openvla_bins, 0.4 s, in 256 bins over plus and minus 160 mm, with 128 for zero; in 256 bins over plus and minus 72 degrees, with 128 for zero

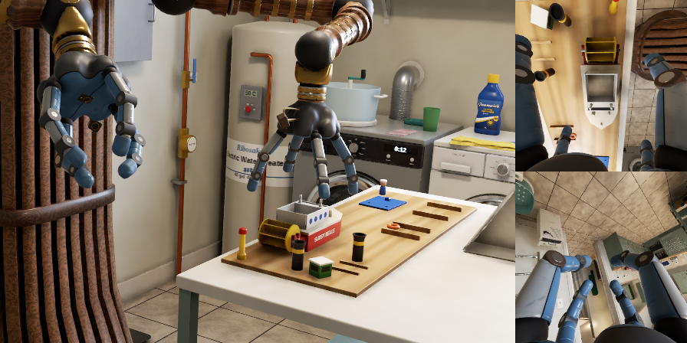R -212 -15 1031, 30 81 -50, 68 -55 -48, 56, tips 0 -38 179, 38 0 179, 0 38 179, -38 0 179. L 98 29 1597, -7 98 17, -97 -3 -22, 195, tips 0 111 179, 142 0 161, 0 -109 179, -141 0 161. Base. Camera 498, 6 -97 -22

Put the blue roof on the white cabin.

128 128 128 128 128 128 73 128 128 128 128 128 128 128 128 128 128 128 128 133 122 135 128 126 128 239 128 118 128 128 128 128 128 136 128 127 128 126 128 128 128
